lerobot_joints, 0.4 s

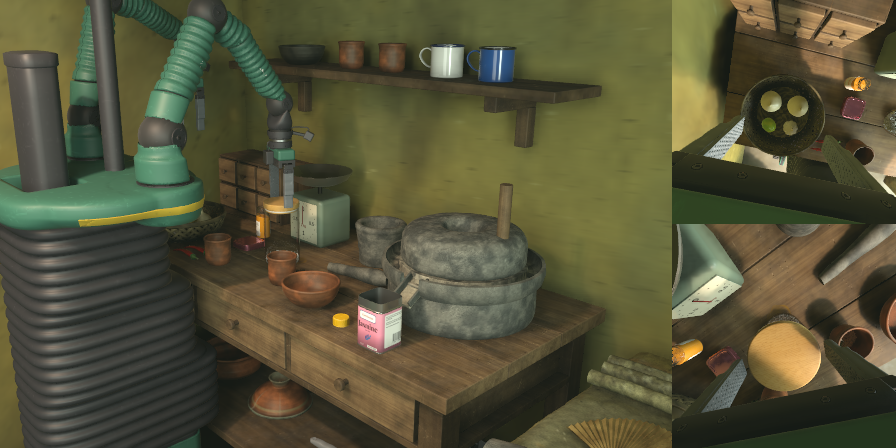R joints -16 25 -11 119 7 37 20, 434 -158 969, 0 0 -100, -35 -94 0, 110. L joints 1 8 -12 109 2 63 -15, 421 280 1124, 0 0 -100, 0 -100 0, 110. Torso joints 691. Base. Camera -730 -1642 1471, 65 70 -29, 74 -68 0
{"right_j1.pos": -15.7, "right_j2.pos": 25.0, "right_j3.pos": -11.1, "right_j4.pos": 118.8, "right_j5.pos": 7.5, "right_j6.pos": 36.9, "right_j7.pos": 19.9, "right_grip.pos": 100, "left_j1.pos": 1.5, "left_j2.pos": 7.7, "left_j3.pos": -12.4, "left_j4.pos": 109.3, "left_j5.pos": 1.8, "left_j6.pos": 63.2, "left_j7.pos": -14.5, "left_grip.pos": 100, "t1.pos": 691.3, "forward.pos": 0.0, "left.pos": 0.0, "turn_left.pos": 0.0}

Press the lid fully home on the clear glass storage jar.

{"right_j1.pos": -15.9, "right_j2.pos": 23.8, "right_j3.pos": -11.4, "right_j4.pos": 118.3, "right_j5.pos": 7.0, "right_j6.pos": 38.6, "right_j7.pos": 20.2, "right_grip.pos": 100, "left_j1.pos": 1.5, "left_j2.pos": 7.7, "left_j3.pos": -12.4, "left_j4.pos": 109.2, "left_j5.pos": 1.8, "left_j6.pos": 63.2, "left_j7.pos": -14.5, "left_grip.pos": 100, "t1.pos": 691.3, "forward.pos": 0.0, "left.pos": 0.2, "turn_left.pos": 0.0}
